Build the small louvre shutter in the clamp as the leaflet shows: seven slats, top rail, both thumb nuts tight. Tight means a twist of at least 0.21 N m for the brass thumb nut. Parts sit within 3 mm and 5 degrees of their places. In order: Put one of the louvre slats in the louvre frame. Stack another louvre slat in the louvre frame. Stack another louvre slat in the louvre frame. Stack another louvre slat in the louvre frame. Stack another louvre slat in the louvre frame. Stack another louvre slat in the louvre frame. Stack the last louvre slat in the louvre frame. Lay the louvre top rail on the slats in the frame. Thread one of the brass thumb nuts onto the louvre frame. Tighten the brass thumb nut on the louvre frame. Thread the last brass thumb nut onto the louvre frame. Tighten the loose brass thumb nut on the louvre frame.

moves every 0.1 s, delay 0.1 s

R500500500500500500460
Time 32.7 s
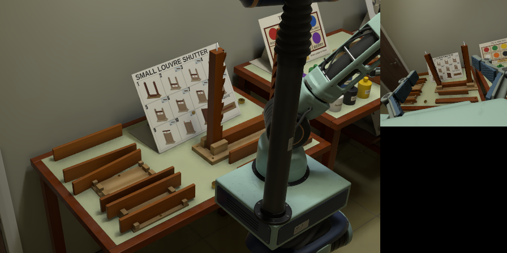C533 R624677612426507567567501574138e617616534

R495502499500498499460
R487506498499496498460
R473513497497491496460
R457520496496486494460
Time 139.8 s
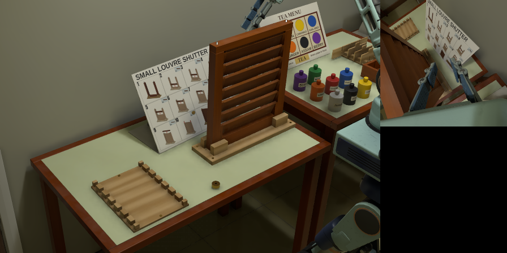C533 R554699716447583483471501596040e621622647

R507557525500507501500
R506559522501507501500
R505559520501506501500
R503559519501505501500
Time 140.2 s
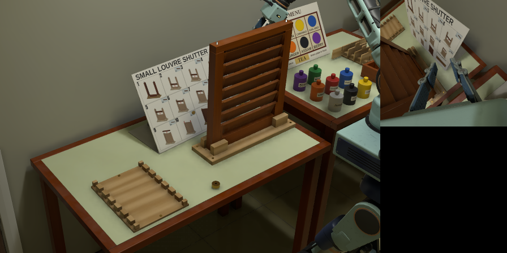C533 R557723727444582488481501598040e620634657

R503559518501505501500
R503560516501506501500
R502559515501505501500
R501556513501505501500
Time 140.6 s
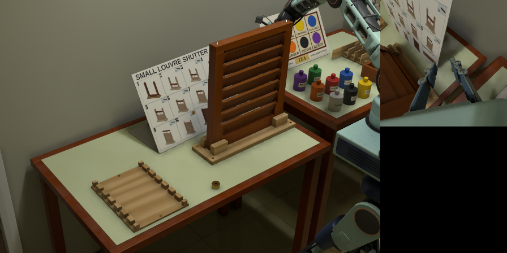C533 R558749734442581492488501599040e620650666

R500548511501504501500
R500537507501503501500
R500525505501503500500
R500514503
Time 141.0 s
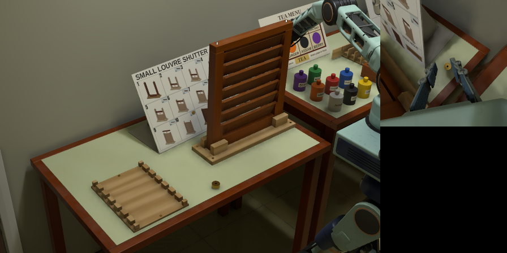C533 R558770739441580495493501600040e621666672

R500505502
hold
hold
hold
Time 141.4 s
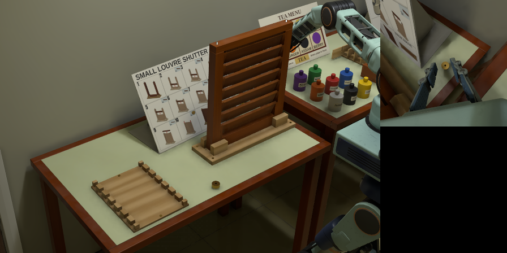C533 R558774740441580497495500600040e620669672

R499505499
R498510499
R496516499
R495519500
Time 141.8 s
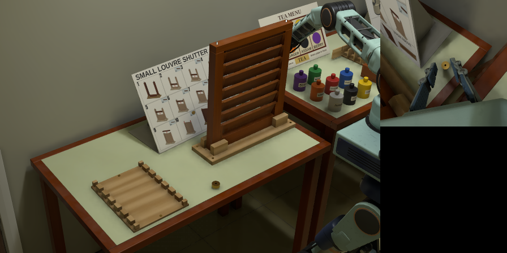C533 R558776740441581497495500600040e620671672

R495519500
R496515500
R497511500
R498509500
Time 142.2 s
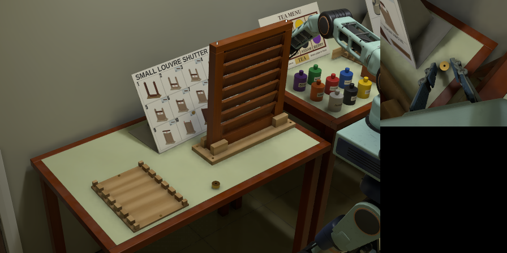C533 R556783740441581497495500600040e619678673

R499506500
R499504500
hold
hold
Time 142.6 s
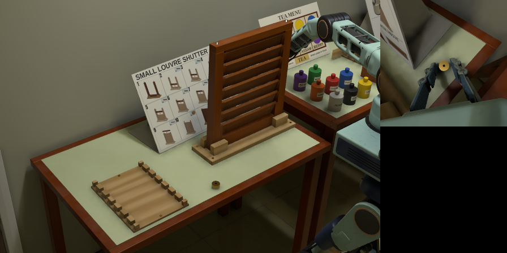C533 R555786740441581497495500600040e619681673

R500500500501500500484
hold
hold
hold
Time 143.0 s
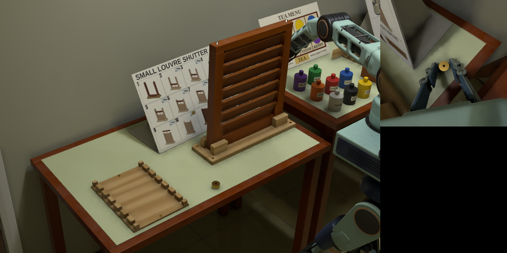C533 R555786740441581497495499600031e619680673

hold
hold
R501496500500500500494
R503491500
R508482500
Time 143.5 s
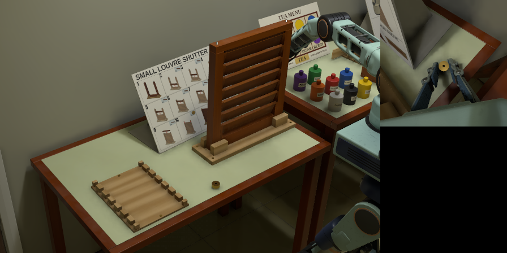C533 R555786740441581497495499600027e619680673

R514474500
R522465501499500500500
R527461502499500500500
R529459502
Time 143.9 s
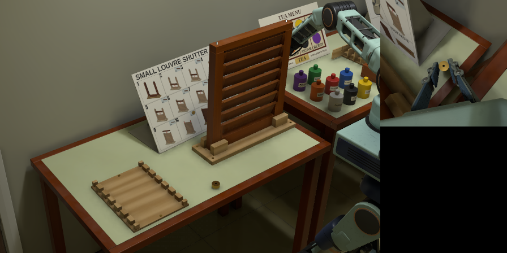C533 R561775740441580498495499600027e622668673

R531459501
R530459501
R529460501499498500500
R528462499499494498500
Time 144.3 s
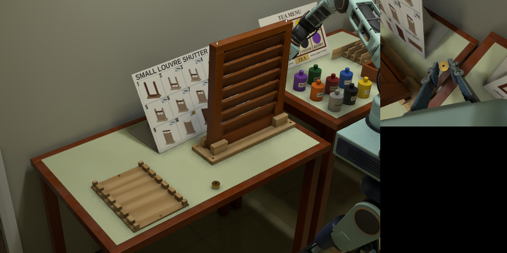C533 R574758741441580498496499600027e629653670

R527467496500489497500
R522472493501482496500
R520475491501477495500
R519477489501474494500
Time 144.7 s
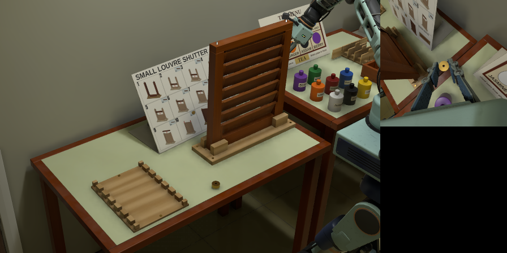C533 R585743739445583490480499598027e633646668

R518477488501473494500
R516477488501472495500
R515478488502472496500
R515477487503472496500
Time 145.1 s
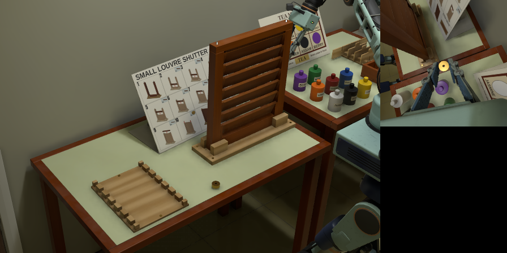C533 R593732734459587473444500583027e633648669

R514476487503472497500
R513476487502472497500
R512476487502472498500
R511475487502471498500
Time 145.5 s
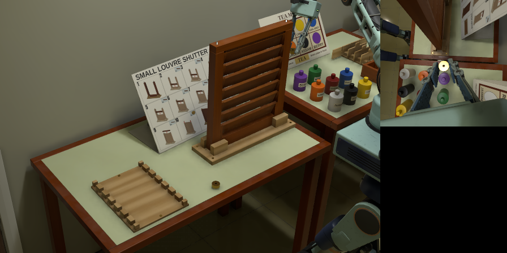C533 R600722728477590464415500553027e631647668

R510475486502471499500
R508475487502472499500
R508475486501472499500
R507475486501472499500
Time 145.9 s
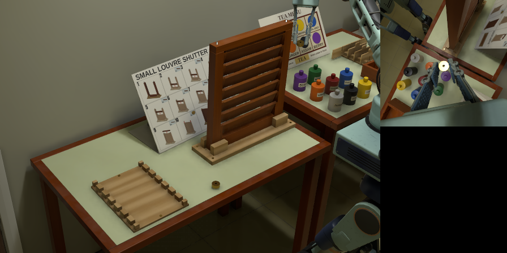C533 R604711723494592461401500514027e628641664

R506475487501472500500
R505474487501472500500
R504474486500472500500
R502475486500473499500
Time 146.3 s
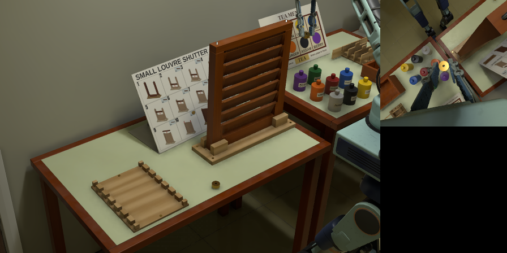C533 R607700717510593464404500472027e625632658

R500476486499473499500
R499475486499472499500
R498476486499472499500
R496476486499472499500
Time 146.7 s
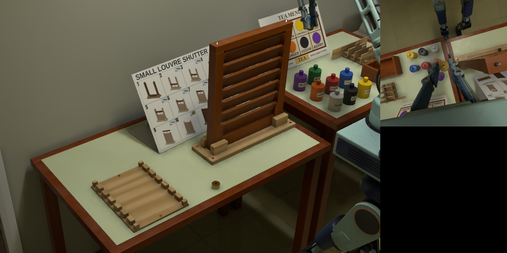C533 R608690711525593471423501436027e623623649

R494477486499473499500
R492478486499473498500
R491479485499472497500
R489481486499473497500
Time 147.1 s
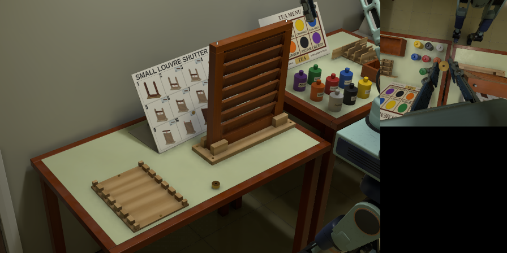C533 R605680705536592483456501410027e622615639

R488482487499473497500
R485484487499473497500
R483487487499473496500
R480490488500473496500
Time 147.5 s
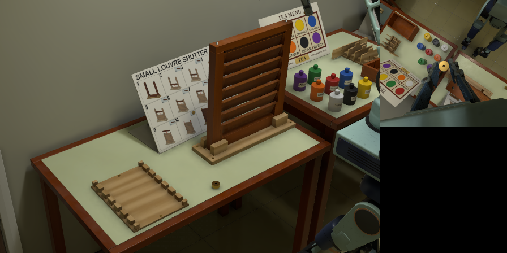C533 R600672699544590499497501400027e622608629

R478493489501473496500
R477498490501473496500
R477502491502473495500
R477505493502473495500
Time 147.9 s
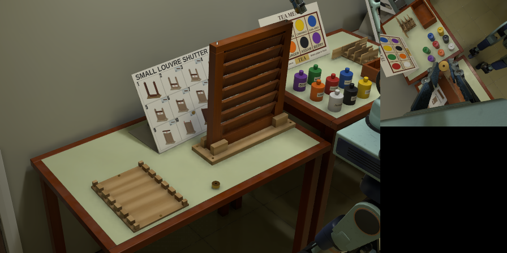C533 R591669694546587519537500407027e622604621

R478508495503474496500
R481510497503477497500
R484509497503481497500
R490506498502487498500
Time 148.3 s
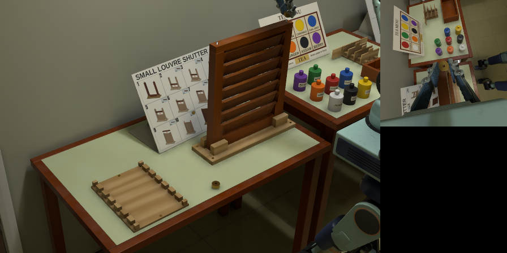C533 R582673692541582539569500428027e623601614

R494504499501492499500
R497502500
hold
hold
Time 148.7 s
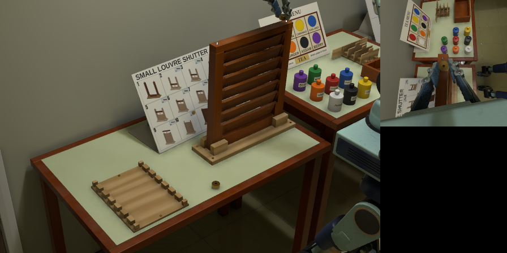C533 R578675691537580547578500438027e624600612

hold
R502500502
R504500504
R507501508
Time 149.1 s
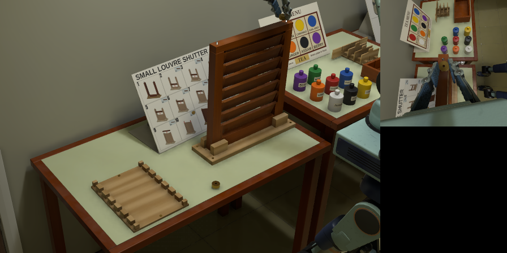C533 R579675692537580546578500438027e624600612

R509501511500499501500
R509502512
R508503510
R504504506
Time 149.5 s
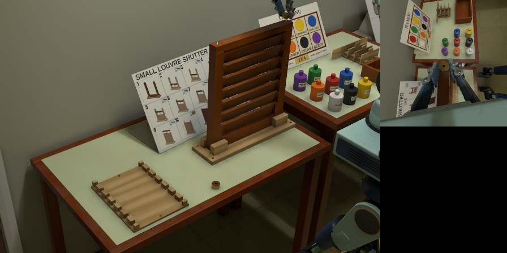C533 R582675697536581546579500438027e625600613

R502505503
R501505501
R500504500
R500504500
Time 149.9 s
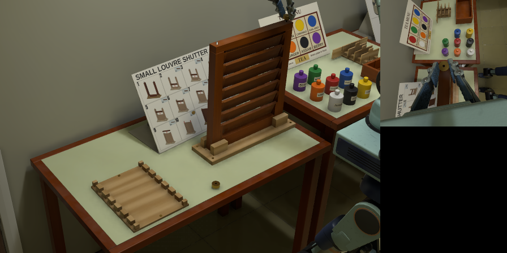C533 R583677698536581547579500438027e625600613

R500503500
R501501500
hold
hold
R501501500500500500510
